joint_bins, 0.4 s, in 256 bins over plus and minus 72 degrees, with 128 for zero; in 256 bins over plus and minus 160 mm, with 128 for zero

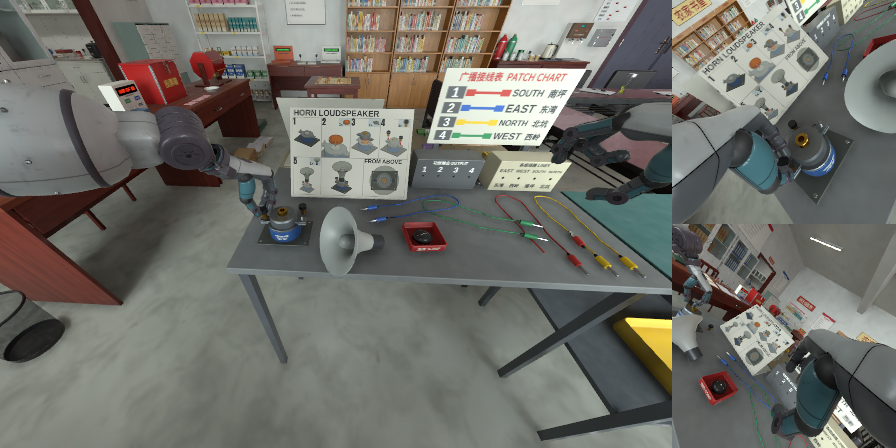R joints 151 91 -102 123 98 -38 -7, 661 -357 1076, 41 19 -89, 69 57 44, 38, tips 22 18 144, 22 98 145, 9 54 93. L joints 149 67 -119 118 74 -49 36, 713 284 897, -1 2 -100, -93 37 1, 14, tips 20 -41 153, 29 -77 155, 5 -74 154. Torso joints 316. Base. Camera 252 12 1273, 74 11 -66, 14 -99 0

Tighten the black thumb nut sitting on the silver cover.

128 128 128 128 128 128 128 81 128 128 128 128 128 128 128 128 128 116 129 142 115 175 128 46 0 128 128 128 128 128 128 128 128 128 126 128 128 128
